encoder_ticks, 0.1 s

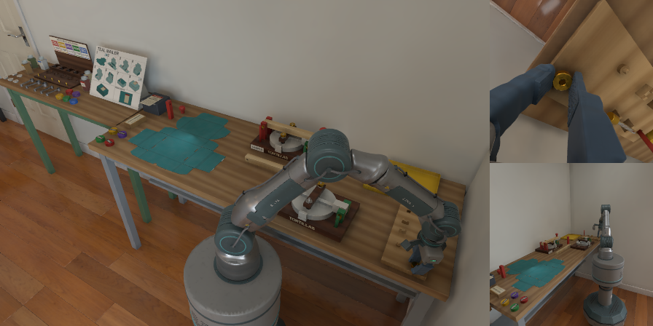R joints 61 32 93 12 55 -9, 351 -485 33, 14 8 -99, 84 52 16, 24. Torso joints 62. Base. Camera -508 -497 987, 60 50 -62, 63 -78 -2
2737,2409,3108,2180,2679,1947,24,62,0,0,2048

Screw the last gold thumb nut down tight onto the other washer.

2737,2405,3107,2179,2685,1948,0,62,0,0,2048
